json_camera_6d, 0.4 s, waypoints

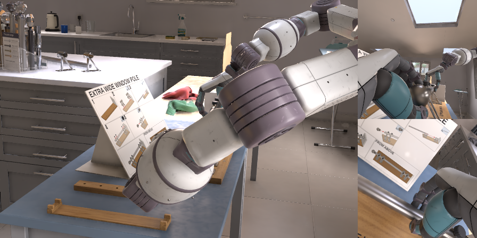R 124 -21 1739, -3 97 25, -97 -9 22, 22, tips 20 37 153, 34 79 155, 9 79 154. L 16 95 1312, 53 15 83, 31 88 -36, 42, tips 21 -25 153, 34 -88 155, 9 -87 155. Base. Camera 533, 3 -97 -26
{"right": {"position": [0.124, -0.021, 1.739], "rotation": [-0.232, 0.238, -0.943, -0.972, -0.089, 0.217], "gripper": 0.022, "thumb": [0.020, 0.037, 0.153], "index": [0.034, 0.079, 0.155], "middle": [0.009, 0.079, 0.154]}, "left": {"position": [0.016, 0.095, 1.312], "rotation": [0.787, -0.449, -0.424, 0.308, 0.880, -0.361], "gripper": 0.042, "thumb": [0.021, -0.025, 0.153], "index": [0.034, -0.088, 0.155], "middle": [0.009, -0.087, 0.155]}, "base": [0.000, 0.000, 0.000]}

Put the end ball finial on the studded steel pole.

{"right": {"position": [0.125, -0.021, 1.744], "rotation": [-0.233, 0.242, -0.942, -0.972, -0.089, 0.218], "gripper": 0.007, "thumb": [0.015, 0.061, 0.145], "index": [0.033, 0.070, 0.152], "middle": [0.008, 0.066, 0.149]}, "left": {"position": [0.020, 0.094, 1.313], "rotation": [0.903, 0.348, -0.253, -0.398, 0.898, -0.187], "gripper": 0.027, "thumb": [0.022, -0.037, 0.151], "index": [0.033, -0.078, 0.153], "middle": [0.009, -0.082, 0.153]}, "base": [0.000, 0.000, 0.000]}
